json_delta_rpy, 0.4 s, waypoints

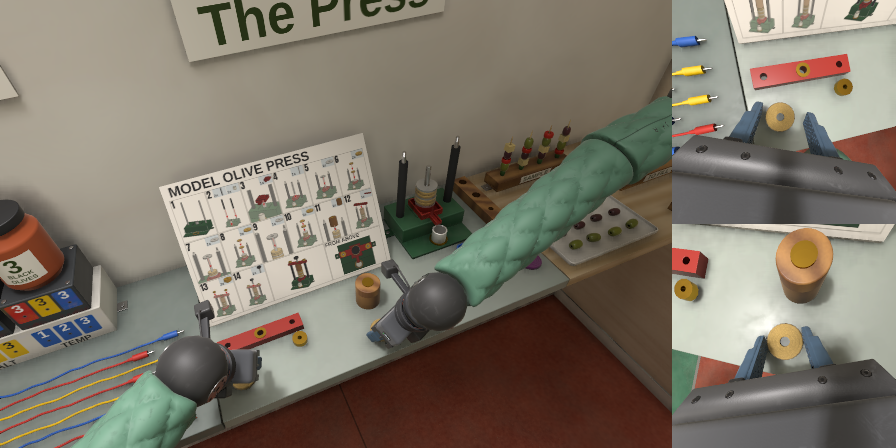R 633 82 17, 46 19 -87, 39 -92 0, 49. L 650 361 55, 47 -20 -86, -39 -92 0, 58. Base. Camera 238 300 725, 69 -24 -69, -38 -92 -6

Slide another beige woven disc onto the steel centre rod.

{"right": {"position": {"x": 25.7, "y": -42.9, "z": 40.0}, "rotation": {"roll": 0.1, "pitch": -0.3, "yaw": -0.4}, "grip": 0.37}, "left": {"position": {"x": 0.0, "y": 0.0, "z": -28.0}, "rotation": {"roll": 0.2, "pitch": 0.1, "yaw": 0.4}}, "base": {"forward": 0.6, "left": -0.3, "turn_left": 0.0}}
